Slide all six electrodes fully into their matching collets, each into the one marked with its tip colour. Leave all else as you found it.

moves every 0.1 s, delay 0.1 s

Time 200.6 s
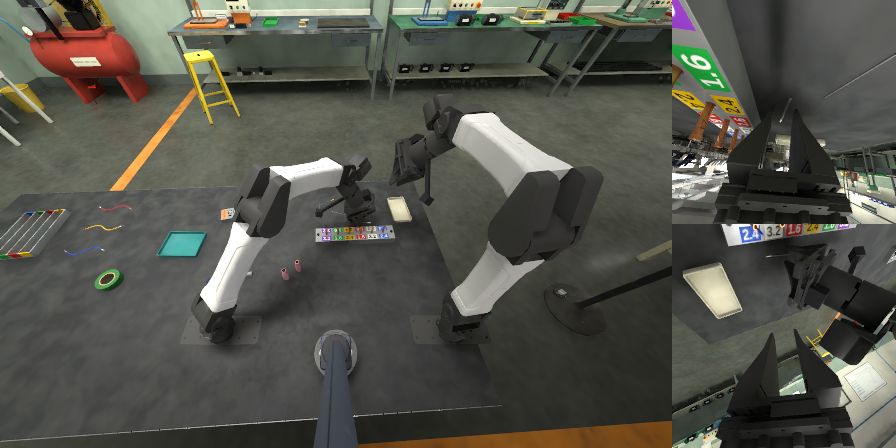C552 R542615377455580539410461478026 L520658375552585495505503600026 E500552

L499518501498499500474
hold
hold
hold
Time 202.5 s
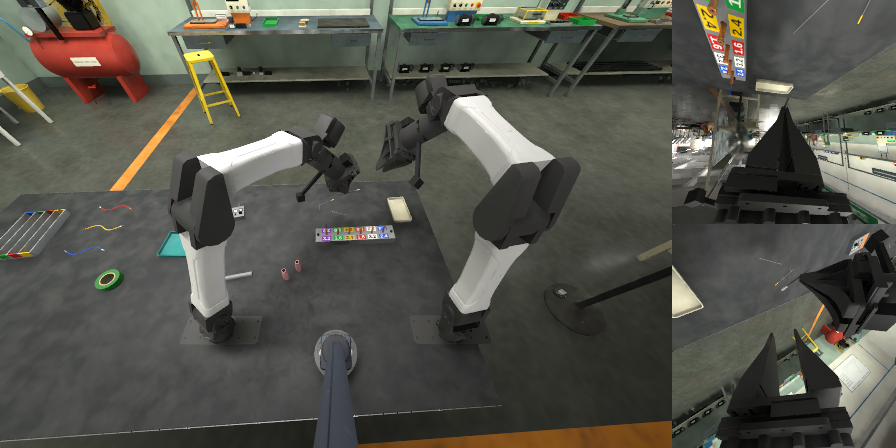C552 R528602382438571533421443475026 L506623379565571526475488596002 E500552

R455471490485493520500 L474448505514482482500
R454471487484492520500 L473453502513483482500
R452472487483492519500 L472459499512484482500
R451477488486492518500 L473465499511485483500
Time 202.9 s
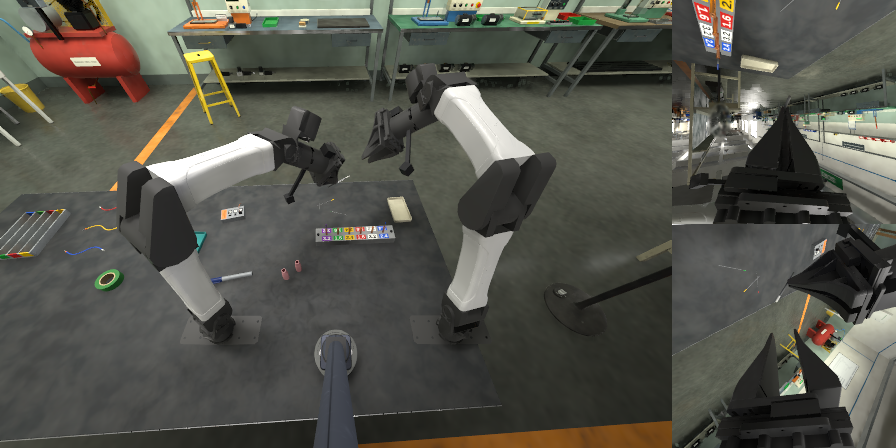C552 R517594382425562523434429476026 L497611379570558542459483590002 E500552

R452484490488493515500 L475469498511486484500
R462491490491496510500 L480472498510488485500
R473494494496498506500 L484475499509490487500
R485495498499500504500 L488479501507492489500
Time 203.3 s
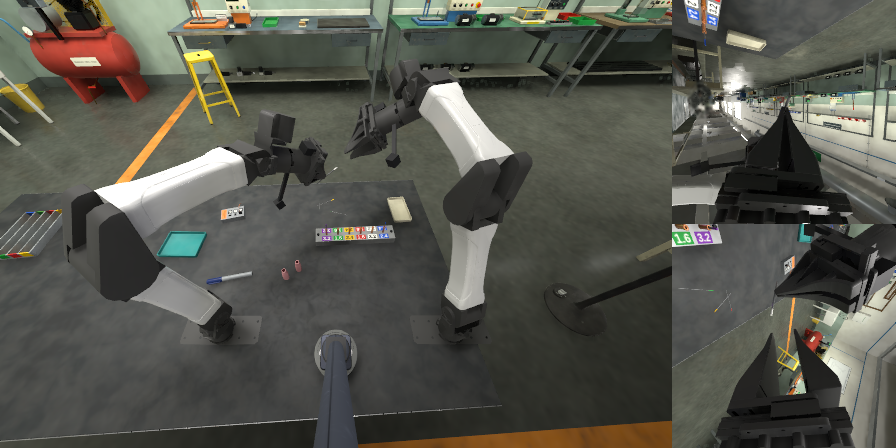C552 R504590378417555512444420479026 L490605376571545554447483583002 E500552

L491483502506494492500
L493488503
R497497499 L495492502503496496500
hold
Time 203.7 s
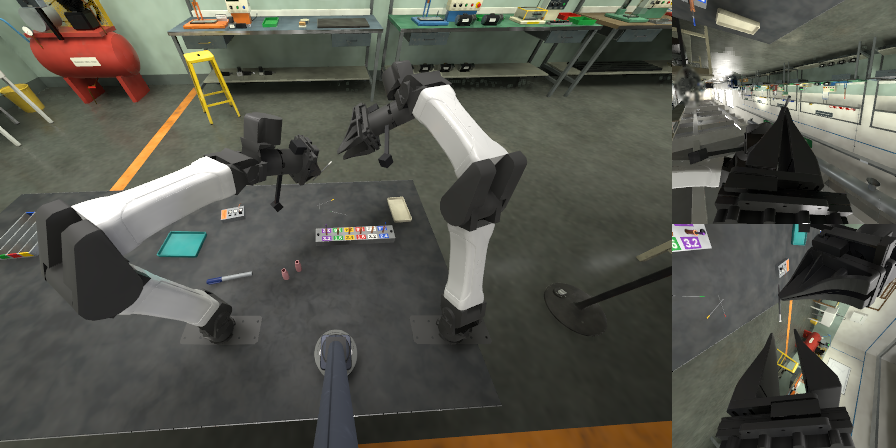C552 R502590379417554513445419480026 L488601376571538559443483580002 E500552

hold
hold
hold
hold
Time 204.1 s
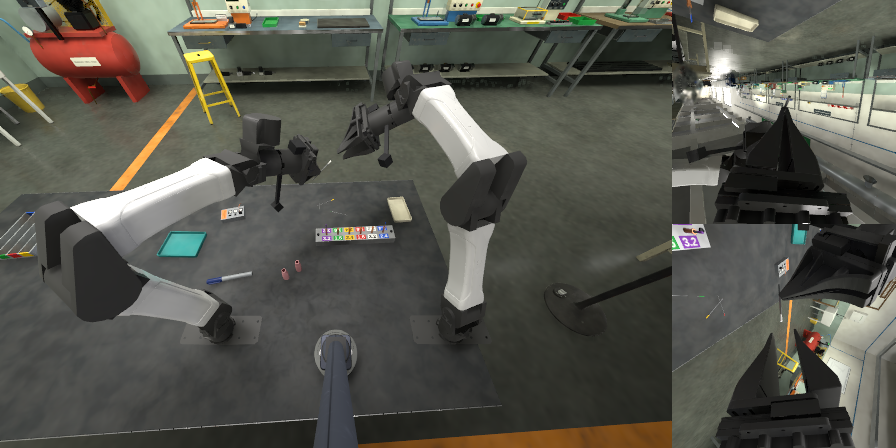C552 R502590379416553513445419480026 L488601376571538560442484580002 E500552

R492505500498499501500
R486514503497499501500
R479520503496498501500
R472525503495497502500
R470528504495498501500
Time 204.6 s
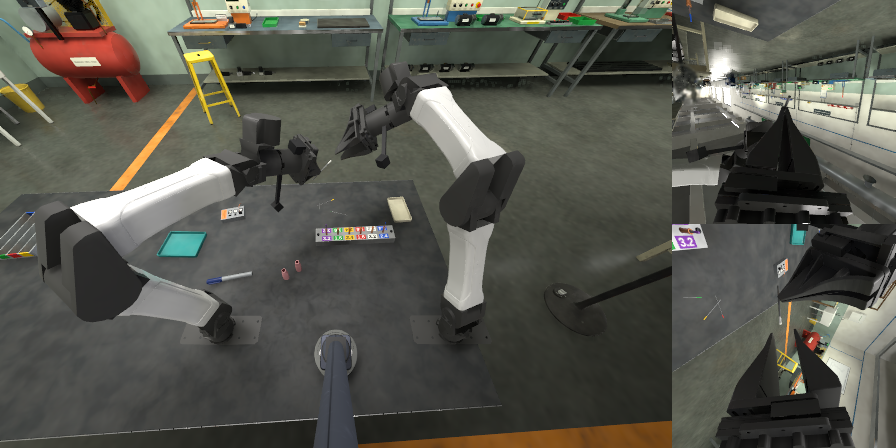C552 R499591379416553511446418480026 L488601376571538560442484580002 E500552

R471529507496500500500
R476525507
R482520508
R488515508
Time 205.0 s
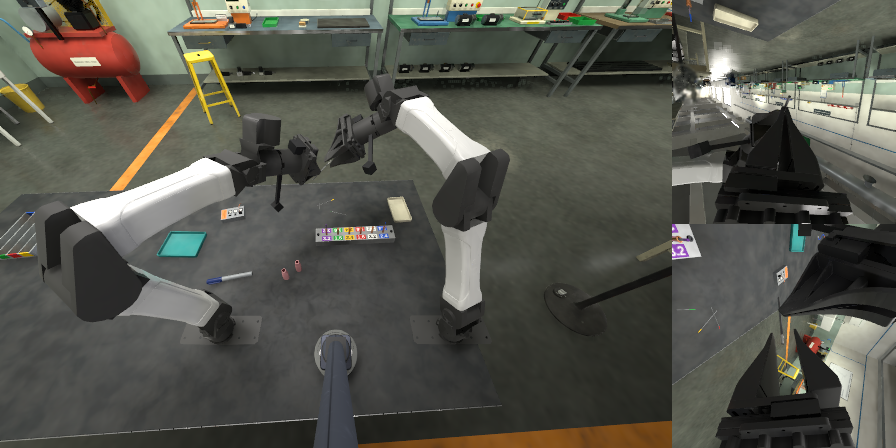C552 R492597379415553508447417481026 L488601376571538560442484580002 E500552

hold
hold
hold
hold
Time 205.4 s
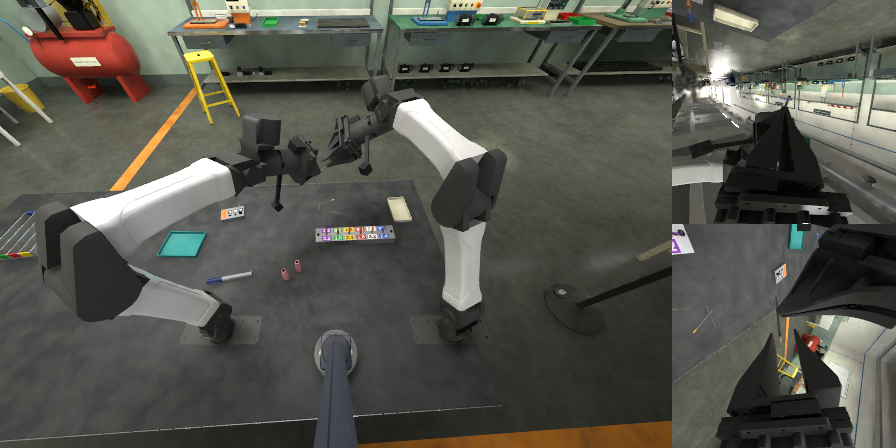C552 R491597380415552510447417481026 L488601376571538560442484580002 E500552

R497513504498501498474
hold
hold
hold
hold
